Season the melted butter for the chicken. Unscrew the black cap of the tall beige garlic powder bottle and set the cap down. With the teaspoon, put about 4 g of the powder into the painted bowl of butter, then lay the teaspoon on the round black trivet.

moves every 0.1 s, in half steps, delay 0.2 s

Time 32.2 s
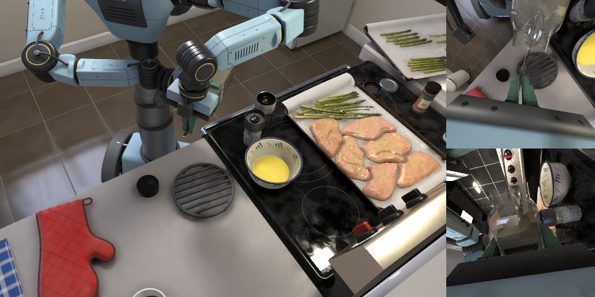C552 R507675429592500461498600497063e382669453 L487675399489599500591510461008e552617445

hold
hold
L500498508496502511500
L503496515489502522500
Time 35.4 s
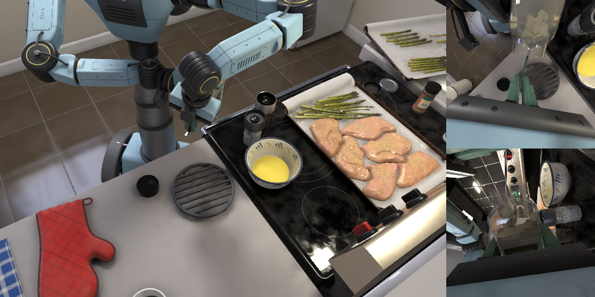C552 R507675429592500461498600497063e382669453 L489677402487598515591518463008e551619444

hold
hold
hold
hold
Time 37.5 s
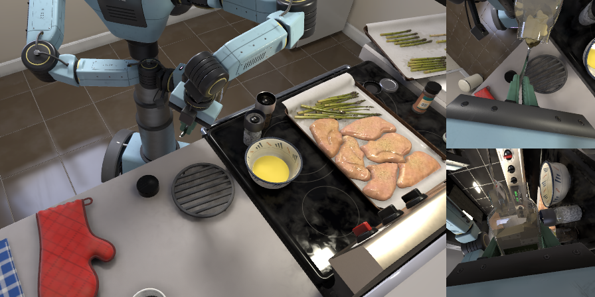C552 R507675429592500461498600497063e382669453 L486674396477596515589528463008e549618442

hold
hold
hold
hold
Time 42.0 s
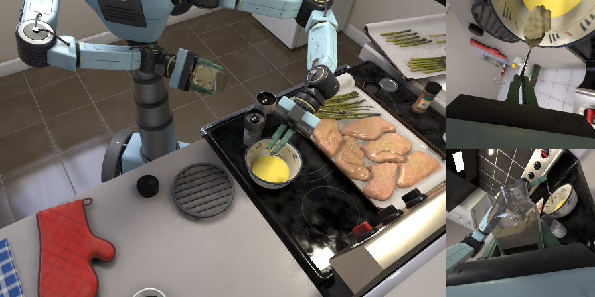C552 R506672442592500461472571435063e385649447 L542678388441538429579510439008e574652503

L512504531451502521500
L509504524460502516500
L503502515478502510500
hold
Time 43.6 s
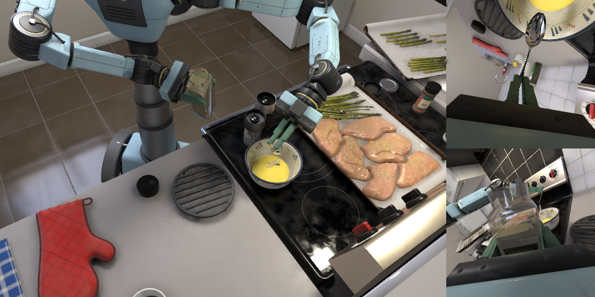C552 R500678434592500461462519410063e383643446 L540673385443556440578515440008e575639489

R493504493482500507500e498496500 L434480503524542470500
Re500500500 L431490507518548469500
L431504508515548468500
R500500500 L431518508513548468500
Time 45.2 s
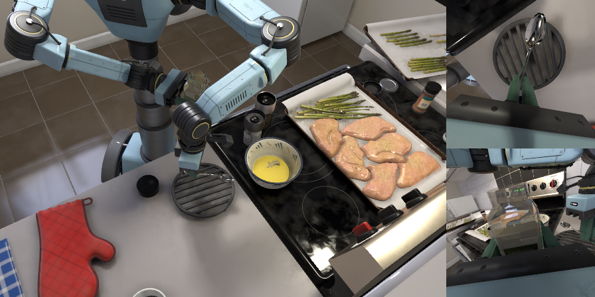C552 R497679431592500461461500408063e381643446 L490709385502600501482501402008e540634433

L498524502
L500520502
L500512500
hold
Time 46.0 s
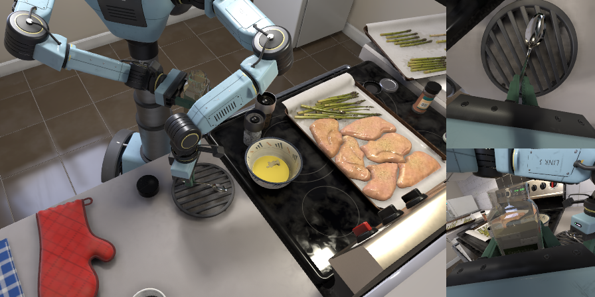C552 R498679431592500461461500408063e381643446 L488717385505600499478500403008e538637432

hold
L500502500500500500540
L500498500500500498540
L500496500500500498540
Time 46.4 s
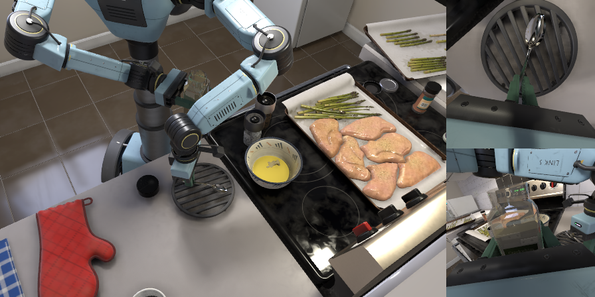C552 R498679431592500461461500408063e381643446 L488717385505600499478500403017e538637432

L500492500500500500540
L500478500500500500534
L500458498
L495426497498508498500
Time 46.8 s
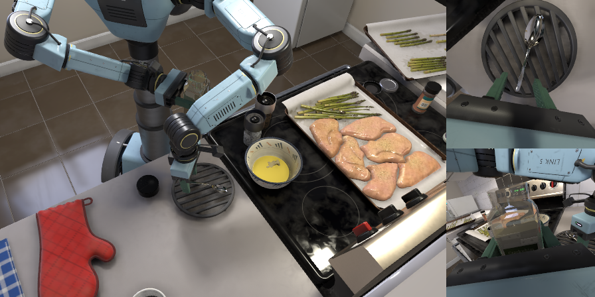C552 R498679431592500461461500408063e381643446 L488715385505600499478500403075e539636432

R498498498500502500500 L491402496499518496500
R489496482500508500500 L484388491497528493500e490448498
R481494462500518500500 L478388487496538491500e481446494
R466490434500530500500 L474386489496546489500e478446496
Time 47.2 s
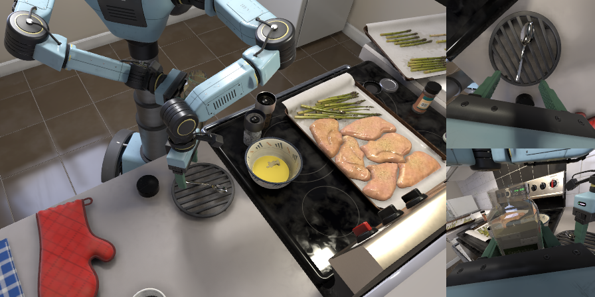C552 R497679430591501459459500409063e381642446 L486696384507600497466499406080e539628432

R458488416500538500500 L475386491495550487500e478448498
R452486405500542500500 L473386492492556488500e478448500
R450486402498544500500 L473388494490560488500
R448486402498546500500 L473398501486564489500
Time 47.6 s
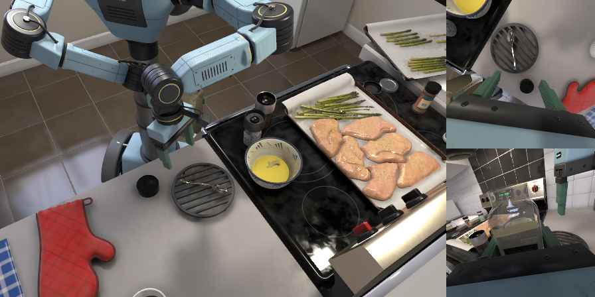C552 R490678416580501440440500420063e380640446 L482674382512599490438500422080e534616432

R448488404500546500500e510500500 L474412507486568489500
R449488408500544500500e514496501 L475430513486570491500
R452486415500540500500e520498500 L476448520483570494500
R464490436500532500500 L480468529482570496500
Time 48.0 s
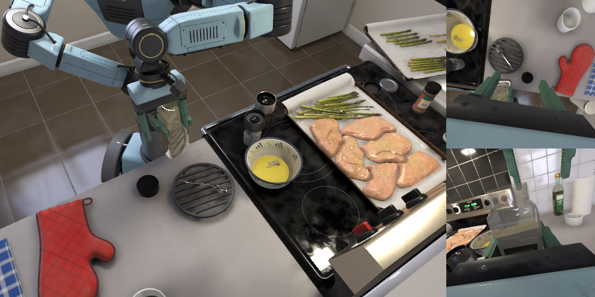C552 R477675392553500415415500447063e382640446 L475651383510595472406500467080e534608434

R478494459500520500500 L485488536484568499500
R490496480500510500500 L487498532487556502500
L491504525489540502500
L493504513494522501500
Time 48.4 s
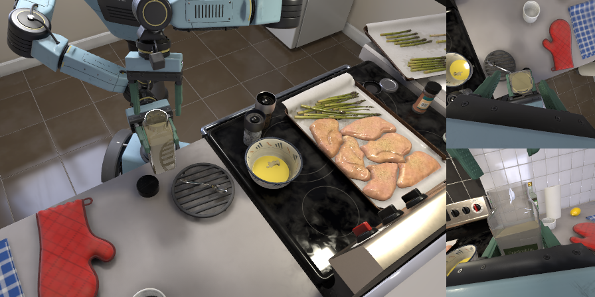C552 R472673382538500408408500462063e384640446 L472647389495591460401500510080e543610439

R500498502
hold
R498498500
hold
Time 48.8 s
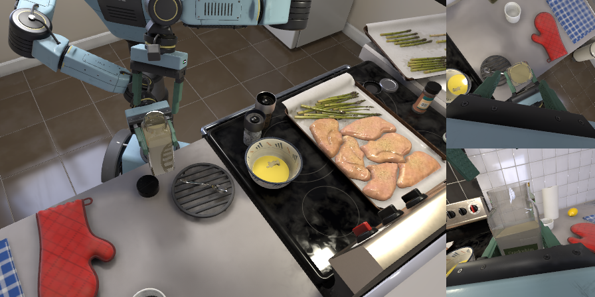C552 R472673382538500407407500462063e384640446 L471648391489590457403500524080e545612441

hold
L499512494
L496524487
L495530485
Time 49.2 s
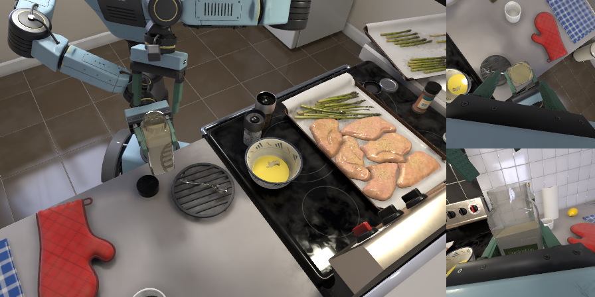C552 R472673382538500407407500462063e384640446 L471648391489590457403500524080e545612440

L495530485
L496528487e497504495
L498522489
L499512494
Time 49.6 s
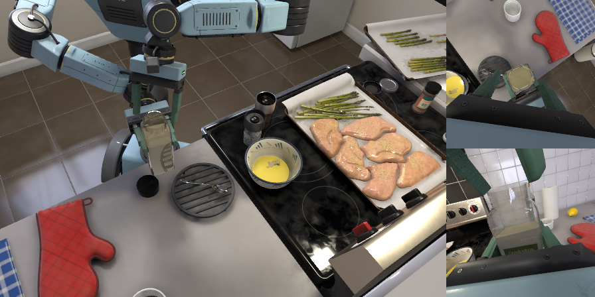C552 R472673382538500407407500462063e384640446 L470655388490590457403500524080e544614439

hold
hold
hold
L500500500500500500460
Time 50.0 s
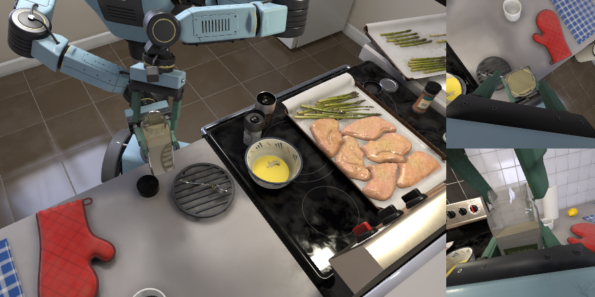C552 R472673382538500407407500462063e384640446 L470657386490590457403500524080e544614439

L500500500500500500460
L500500500500500500460
L500500502500500500460
L500500500500500500490
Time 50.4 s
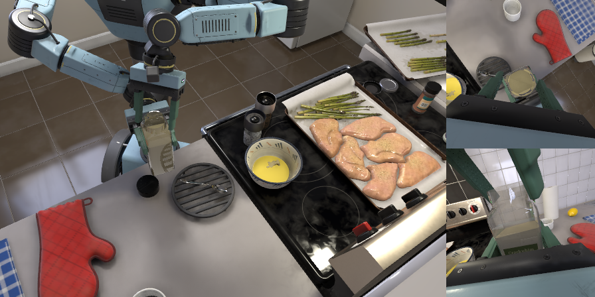C552 R472673382538500408408500462063e384640446 L469657386489590457403500524053e544614439

L500502500500500498490
L500500500500500498490
hold
L502500500500500500500
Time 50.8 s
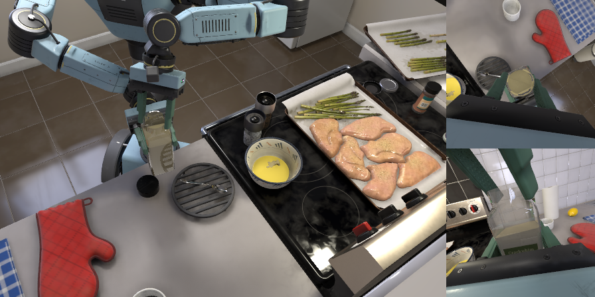C552 R472673382538500408408500462063e384640446 L469657386489590457403500524053e543614438

hold
hold
hold
hold
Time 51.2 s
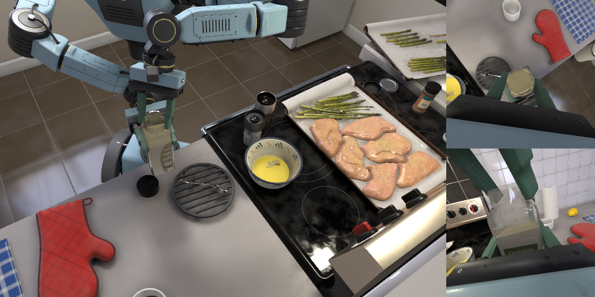C552 R472673382538500407407499462063e384640446 L469657386489590457403499524053e544615439

R500500500500500498537
hold
hold
hold
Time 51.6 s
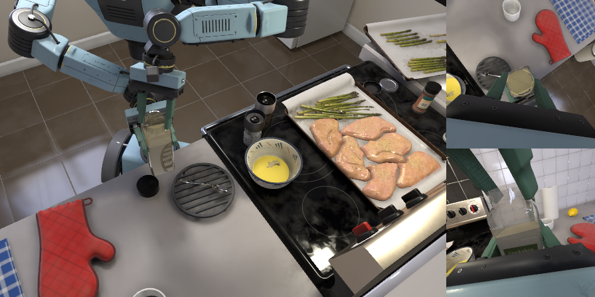C552 R472673382538500407407500462085e384640446 L470657386490590458403500524053e544615439

hold
hold
R496500509
R491500523
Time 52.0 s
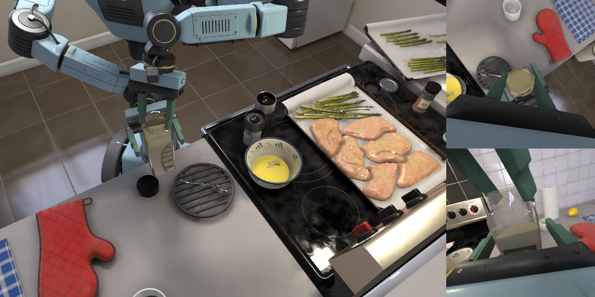C552 R472673382538500407407500462100e384641446 L470657386489590458403500524053e544615439

R484498540
R478500559
R474500568 L511496496500498500500
R472500568 L531490488500494500500
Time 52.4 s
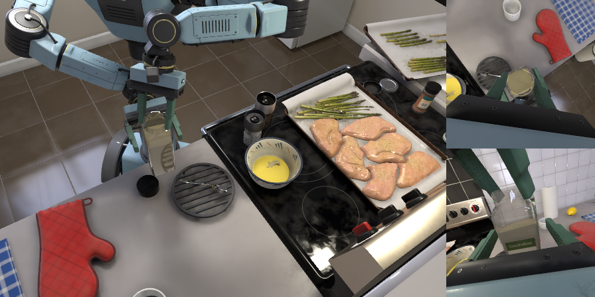C552 R469673388538500408408500462100e380640446 L470657386489590457403500524053e544615439

R476500558e482496500 L558484475500488500500
R483500544e490494500 L585478464500482500500
R491498527 L600476461500480500500
L606476460500478500500
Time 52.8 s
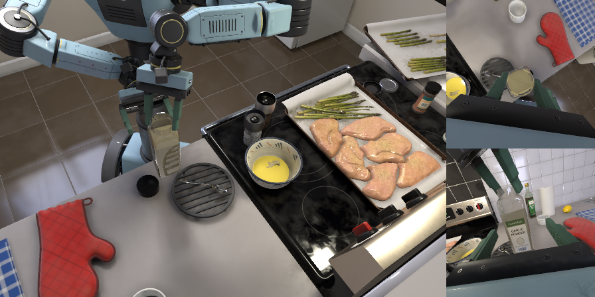C552 R464673402538500408408500462100e376639446 L478655383492590457402500518053e548616442

L608480461498478500500
R500500500 L608486463498478500500
L611490465500476500500e525506528
L611492467500476500500
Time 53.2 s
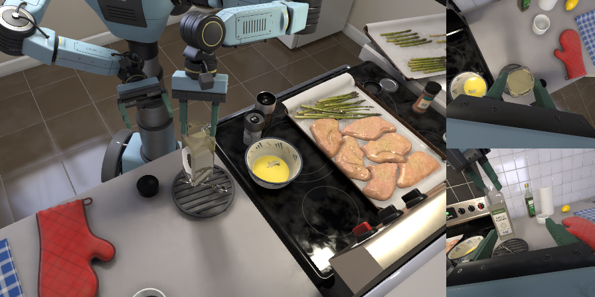C552 R463673404538500407407500462100e375639446 L501651374499590456400500502053e555619449

L610496471498478500500
L611502474500478500500
L613506476500478500500
L613510478498478500500
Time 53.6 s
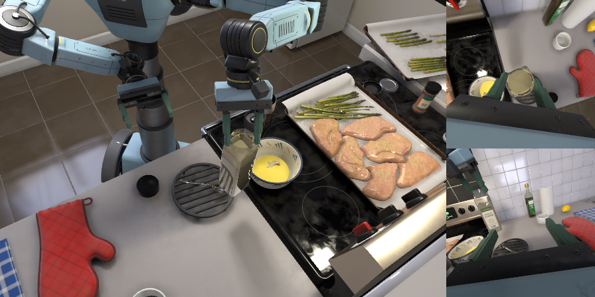C552 R463673404538500408408500462100e375639446 L525650368506590457401500485053e560621453

L612514482498478500500
L613518484500478500500
L613522486500478498500
L611526488500478498500e502502502
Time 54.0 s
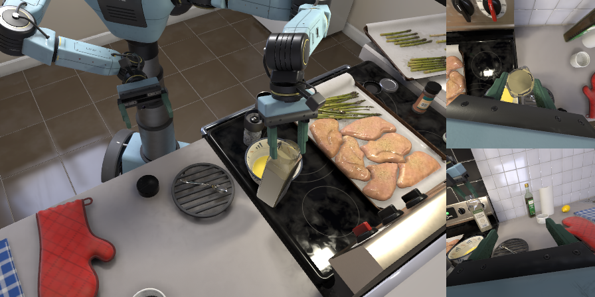C552 R463673404538500407407500462100e375639446 L550653364513590458405499469053e562624456

L608530491500478500500
L607530493498478500500
L607534497500478500500
L605536497500480500500
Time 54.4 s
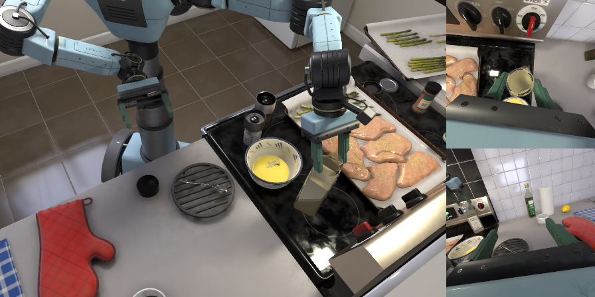C552 R463673404538500407407500462100e375639446 L577661362521590462412500452053e562625456

L588536497500484498500
L562532498500488498500
L536526495
L518526493500498500500
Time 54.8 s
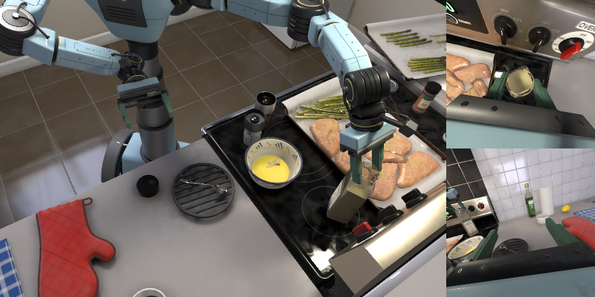C552 R463673404538500407407500462100e375639446 L595668362525590465418500442053e559627451

L507526493500498500500
L503524495
L501516496
L500506498
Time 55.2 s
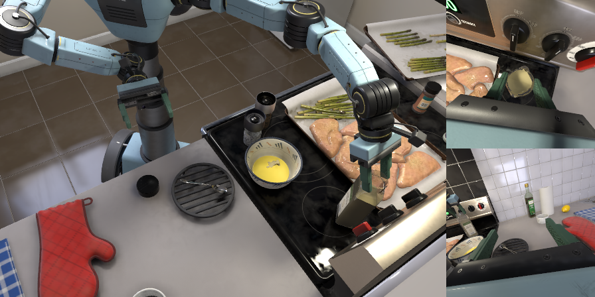C552 R463673404538500407407500462100e375639446 L599674360526590465420500440053e557629449

hold
hold
L500504500500500500537
hold
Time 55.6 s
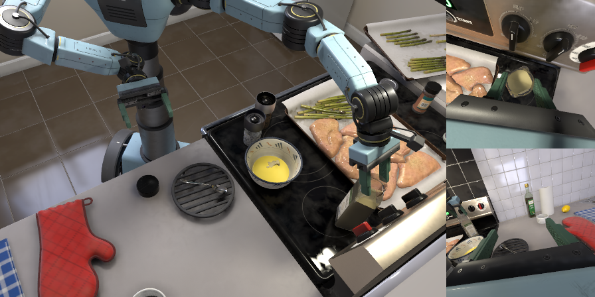C552 R463673404538500407407500462100e375639446 L599675360526590465420500440053e557629448

hold
hold
hold
hold
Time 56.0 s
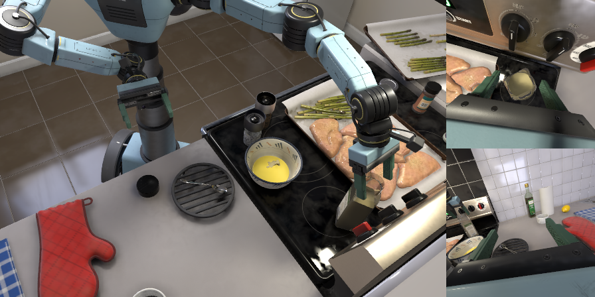C552 R463673404538500407407500462100e375639446 L599675360526590465420500440090e557629448

L500496502
L494480507
L486460518
L478442530
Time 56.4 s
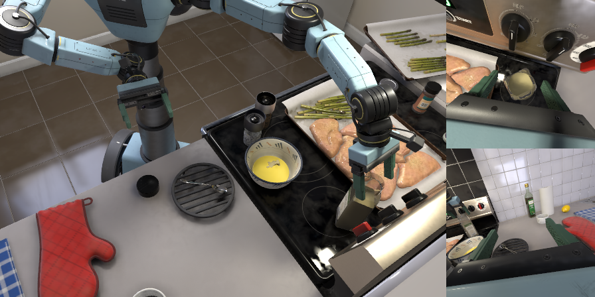C552 R463673404538500407407500462100e375639446 L599675360526590465420500440090e558629449

L471436543
L460438555
L455444562
L460456555
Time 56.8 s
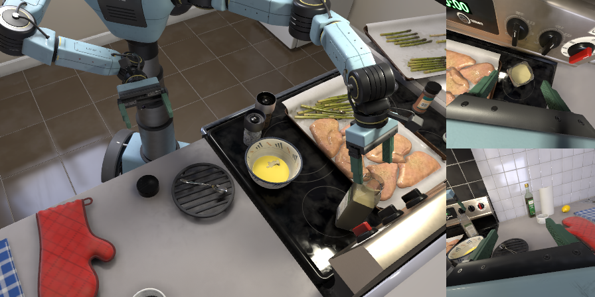C552 R463673404538500408408500462100e375639446 L594663367526590465420500440090e565627460

L472470539
L484486519
hold
hold
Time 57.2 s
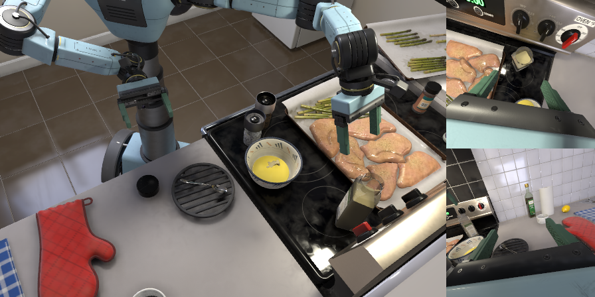C552 R463673404538500408408500462100e375639446 L586654378527590465420500440090e569628467

hold
L500500500
hold
hold
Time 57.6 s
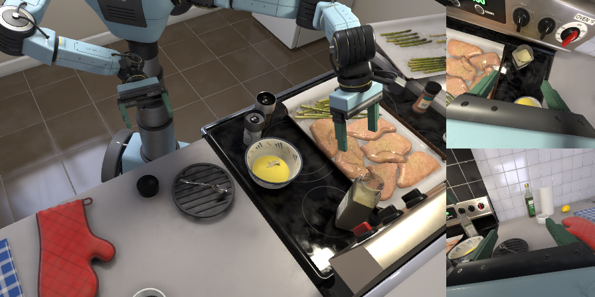C552 R463673404538500407407500462100e375639446 L586654378526590465420500440090e569628467

hold
hold
hold
hold
